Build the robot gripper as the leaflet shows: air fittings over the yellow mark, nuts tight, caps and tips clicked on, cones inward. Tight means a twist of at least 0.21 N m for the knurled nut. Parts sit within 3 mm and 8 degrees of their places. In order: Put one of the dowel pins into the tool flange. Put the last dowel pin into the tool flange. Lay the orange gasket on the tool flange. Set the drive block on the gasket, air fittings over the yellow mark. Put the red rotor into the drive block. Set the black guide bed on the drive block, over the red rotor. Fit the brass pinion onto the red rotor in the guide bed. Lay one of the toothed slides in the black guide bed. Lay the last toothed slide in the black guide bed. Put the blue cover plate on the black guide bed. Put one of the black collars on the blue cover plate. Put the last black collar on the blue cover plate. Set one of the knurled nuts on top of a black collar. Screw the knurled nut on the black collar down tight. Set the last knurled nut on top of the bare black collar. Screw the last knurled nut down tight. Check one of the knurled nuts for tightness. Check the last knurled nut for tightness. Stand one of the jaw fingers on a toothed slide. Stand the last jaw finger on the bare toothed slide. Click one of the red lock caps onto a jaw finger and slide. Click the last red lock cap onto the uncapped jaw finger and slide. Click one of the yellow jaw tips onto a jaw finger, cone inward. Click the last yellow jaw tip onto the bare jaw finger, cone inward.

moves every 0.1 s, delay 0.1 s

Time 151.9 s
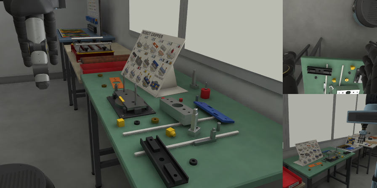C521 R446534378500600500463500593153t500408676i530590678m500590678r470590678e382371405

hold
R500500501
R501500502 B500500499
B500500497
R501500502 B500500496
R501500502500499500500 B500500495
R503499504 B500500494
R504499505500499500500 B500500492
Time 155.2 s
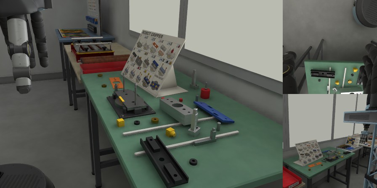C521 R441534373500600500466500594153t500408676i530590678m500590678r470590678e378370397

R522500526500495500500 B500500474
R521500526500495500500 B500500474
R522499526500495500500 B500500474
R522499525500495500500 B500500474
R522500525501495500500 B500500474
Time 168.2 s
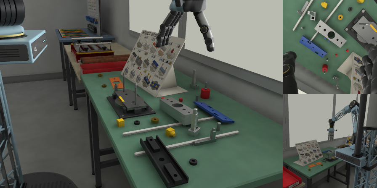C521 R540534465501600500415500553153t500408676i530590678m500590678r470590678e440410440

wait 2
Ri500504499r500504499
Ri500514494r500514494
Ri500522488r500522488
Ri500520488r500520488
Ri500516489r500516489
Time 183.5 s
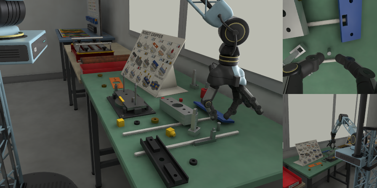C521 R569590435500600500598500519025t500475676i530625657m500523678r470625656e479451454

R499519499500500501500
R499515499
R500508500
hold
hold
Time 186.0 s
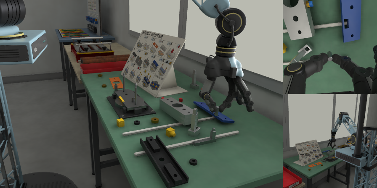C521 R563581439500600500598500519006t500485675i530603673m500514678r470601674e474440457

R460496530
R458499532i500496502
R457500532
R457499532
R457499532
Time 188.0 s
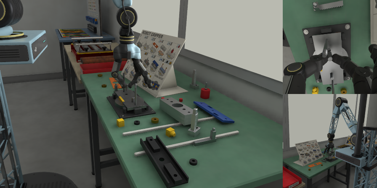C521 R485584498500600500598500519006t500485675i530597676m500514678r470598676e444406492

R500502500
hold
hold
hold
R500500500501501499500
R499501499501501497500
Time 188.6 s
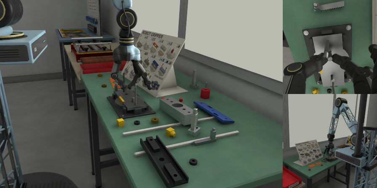C521 R485585498500600500598500519006t500485675i530597676m500514678r470598676e445407492

R498503498501500496500
R497503499501499496500
R498504499501500497500
R500504499
R500506500500500499500
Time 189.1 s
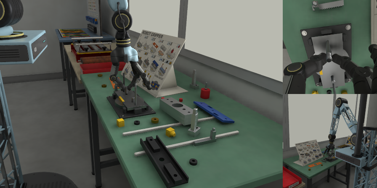C521 R484587498506600502598494519006t500485675i530597676m500514678r470598676e446407490

R500506501
R499506500
R500505500
R500505500
R500505500
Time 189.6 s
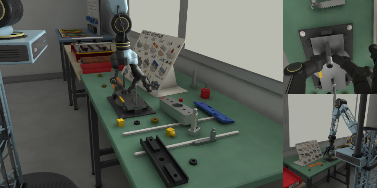C521 R484590498506600502598494519006t500485675i530597676m500514678r470598676e449409491

R500504500
hold
R500500500
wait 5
Rt500506498i500499500m500488495
R500501500t500501500i500501500m500499500
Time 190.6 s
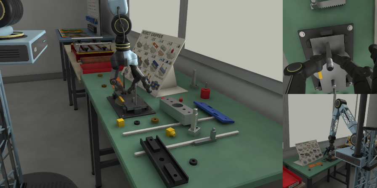C521 R484591498506600502598494519006t500485675i530597676m500514678r470598676e449410491

Rt500499500i500501500m500501500
R500500500
R500498500t500498500i500499500m500500499
R500494500t500498500
R499486502500498500500t500494500i500502499m500504499r500502499
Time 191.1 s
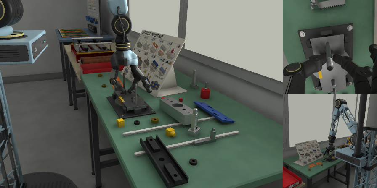C521 R484590498506600502598494519011t500482675i530596676m500516678r470598676e448409491

R498479506500494500500t500490500i500515492m500509500r500514492
R495481516499485500500t500488500i500520488m500511500r500516490
R493487525498477501500t500488500i500518487m500511500r500514491
R492494532498471501500t500489500i500513490m500510500r500511492
R491498535498467501500i500509492r500510492
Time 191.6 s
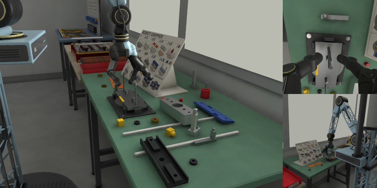C521 R482582507505600501588495548039t500468675i530619662m500530678r470616664e440404495

R490500536498466501500
R490500537498466501500i500502498r500505496
R490500537499466501500i500503497r500504496
R490500534499465500500i500503497
R492500529499466500500i500505496
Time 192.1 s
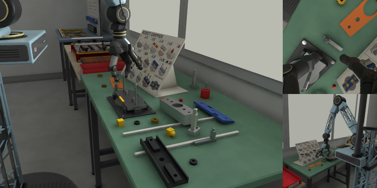C521 R476582526503600501542498591047t500464675i530619662m500534678r470624658e439405503

R494500524499466501500i500503497
R496500517499466501500
R496500513500466501500i500505496
R496500513500466500500i500505496
R497500513500466500500
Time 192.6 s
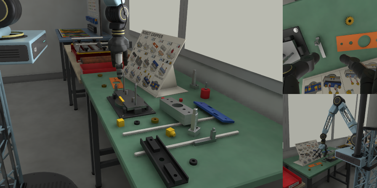C521 R474582536502600500480500598047t500464675i530621660m500534678r470625657e442406502

R497500513499466500500i500503497
R497500512499466500500
R496502515499466500500
R495505518499466501500i500501499
R494507521500466501500
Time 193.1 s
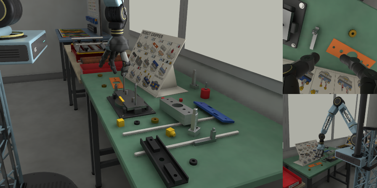C521 R472583544502600500426502567047t500464675i530624657m500534678r470625657e446409500

R494508523500466501500
R493509524500466501500
R493510525500466500500
R493511524500466500500
R493510524500467501500
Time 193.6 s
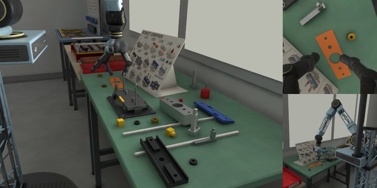C521 R468588556501600500401501511047t500464675i530624657m500534678r470625657e454417502

R495511521500472501500
R496511516500477500500
R497508510500486500500
R498505505500494500500
hold
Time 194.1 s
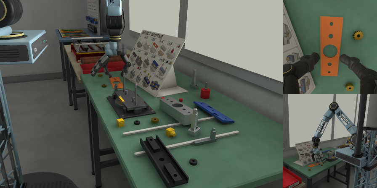C521 R466592564500600499403500476047t500464675i530624657m500534678r470625657e460423505

hold
hold
R499504499
R498508500501500500500
R498515500
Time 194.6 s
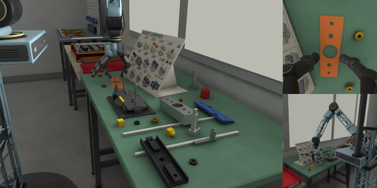C521 R466594564500600500403500476047t500464675i530624657m500534678r470625657e461424507

R498518500
R499515500
R500508500
hold
hold
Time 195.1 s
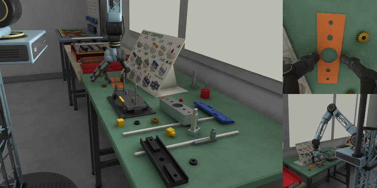C521 R465600564500600500403500476047t500464675i530624657m500534678r470625657e463427511

Rt500503501m500498501
Rt500504501m500496501
hold
R500502500t500505500m500495500
Rt500506500m500494500
hold
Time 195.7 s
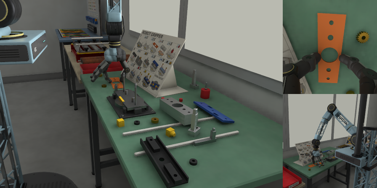C521 R465600564500600500403500476040t500468676i530624657m500531678r470625657e462427511

Rt500506500m500494500
Rt500506500
Rt500506499m500494499
Rt500506499m500493499
Rt500501499
hold
Rt500501500
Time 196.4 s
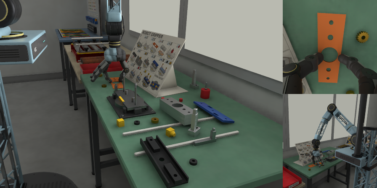C521 R465600564500600500403500476034t500473676i530624657m500530679r470625657e462427510

Rt500501500
hold
Rm500498499
Rt500505499i500498502m500492498r500497502
Rt500509497i500493506m500486496r500493506
Rt500511497i500493506m500482495r500492506
Ri500492506r500492506
Ri500492506r500492506
Ri500492506r500492505
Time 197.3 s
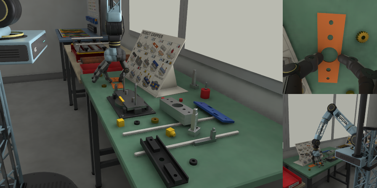C521 R465600564500600500403500476033t500473676i530616664m500529678r470615664e462427510

Ri500492505r500492505
Ri500492505r500492505
Ri500492505r500493504
R501502499i500492505r500493504
R501500499i500493504r500493504
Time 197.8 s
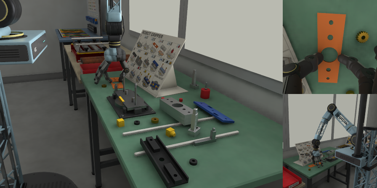C521 R465600564500600500403500476033t500473676i530604672m500529678r470603672e462427510

R501493499
R500481500t500511496r500494503
R499466500
R499454500
R500447500
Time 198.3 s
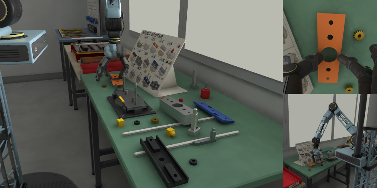C521 R465592564500600500403500476033t500473676i530598675m500528678r470595676e459422506

R501444500
R501447497500503501500
R502454493500508501500
R504467486500516501500
R507482479500525501500
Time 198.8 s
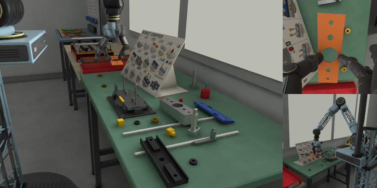C521 R466563562501600501401501483033t500473676i530598675m500529678r470595676e443405488

R509494473500531500500
R510499469500534500500
R510499469500535500500
R510499468500535500500
R510500469499535500500
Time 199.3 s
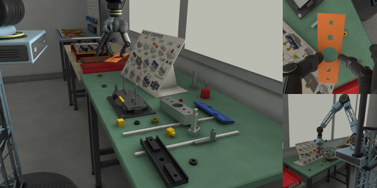C521 R471561547501600501409500541033t500473676i530598675m500529678r470595676e434399485

R509499469499535500500
R509499469499535500500
R510499468500535500500
R510500469500535500500
R510500469499535500500
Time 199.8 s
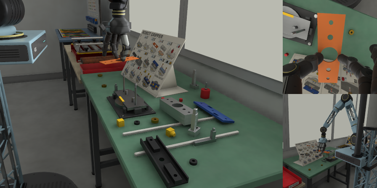C521 R476560531500600500452500587033t500473676i530598675m500529678r470595676e429396483

R509500469499534500500
R509499469500534500500
R510499469500535500500
R510500469499535500500
R510500470499535500500
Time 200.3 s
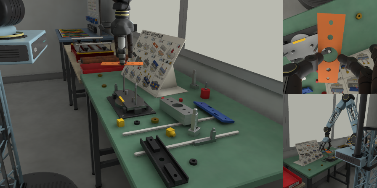C521 R481560514500600500514500599033t500473676i530598675m500529678r470595676e426394482

R510499469499535499500
R510499468499535499500
R509500469500535500500
R509500470500534500500
R509501470499534500500
